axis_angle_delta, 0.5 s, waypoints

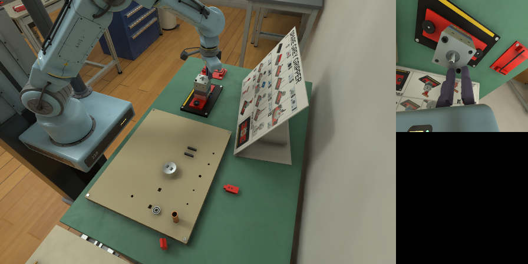R 466 375 95, 0 0 -100, -66 75 0, 13. Base. Camera 712 -303 602, -26 58 -77, 92 38 -2

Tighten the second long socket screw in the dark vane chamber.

position: -0.2 -0.5 0.0; rotation: 0.00 0.00 1.00 59.1
base: 0.0 -0.1 0.0
